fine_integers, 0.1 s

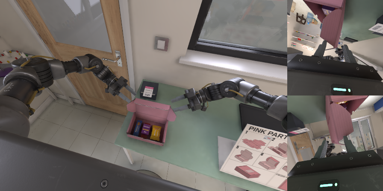R 519 -51 1052, -30 84 -45, -95 -29 10, 53. L 512 191 1053, -25 -85 -46, 97 -23 -10, 53. Base. Camera 126 18 1620, 58 15 -80, 25 -97 0
51883,-5059,105232,-17923,14129,11971,5256,51179,19061,105271,17423,14695,-11629,5270,0,0,0

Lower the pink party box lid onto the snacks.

50843,-3079,104449,-18084,13195,12778,5256,50373,16657,104383,17734,13574,-12522,5256,7,2,-1
